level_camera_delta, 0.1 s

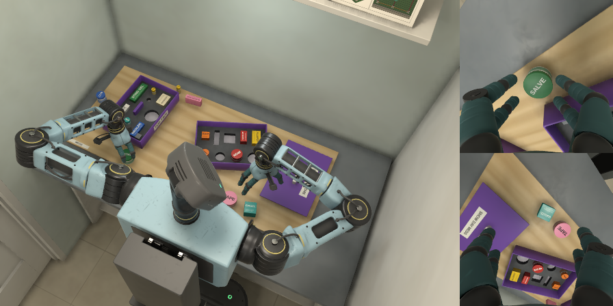R 150 1356 699, 0 100 0, -95 0 -33, 112, tips 19 -66 131, 19 66 131, -19 66 131, -19 -66 131. L -345 1487 888, 6 99 -11, -48 12 87, 53, tips 18 34 131, 19 -35 131, -19 -35 131, -19 35 131. Base. Camera 1555, 3 86 51, 100 -3 0

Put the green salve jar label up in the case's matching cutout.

R500500500 L500504500500500500501t500500500i500500500m500500500r500500500 B500500500
